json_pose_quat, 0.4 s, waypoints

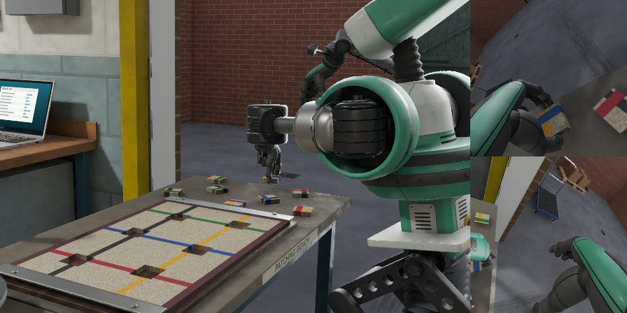R 522 -343 1076, 2 -1 -100, 95 -33 2, 96, tips 15 -12 123, 21 106 124, 4 106 125, -13 107 122, -28 104 102. L 587 -221 847, 1 -2 -100, -39 92 -2, 47, tips 15 -15 124, 24 -77 126, 7 -77 126, -10 -41 64, -21 -39 58. Base. Camera -411 1124 1248, 64 -74 -20, -76 -65 2
{"right": {"position": [0.522, -0.343, 1.076], "rotation": [0.009, 0.814, 0.581, 0.003], "gripper": 0.096, "thumb": [0.015, -0.012, 0.123], "index": [0.021, 0.106, 0.124], "middle": [0.004, 0.106, 0.125], "ring": [-0.013, 0.107, 0.122], "little": [-0.028, 0.104, 0.102]}, "left": {"position": [0.587, -0.221, 0.847], "rotation": [0.002, -0.201, 0.980, -0.010], "gripper": 0.047, "thumb": [0.015, -0.015, 0.124], "index": [0.024, -0.077, 0.126], "middle": [0.007, -0.077, 0.126], "ring": [-0.010, -0.041, 0.064], "little": [-0.021, -0.039, 0.058]}, "base": [0.000, 0.000, 0.000]}

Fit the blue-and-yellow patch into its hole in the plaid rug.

{"left": {"position": [0.538, -0.099, 0.883], "rotation": [0.004, -0.183, 0.983, -0.009], "gripper": 0.045, "thumb": [0.015, -0.017, 0.124], "index": [0.024, -0.076, 0.126], "middle": [0.007, -0.076, 0.125]}}
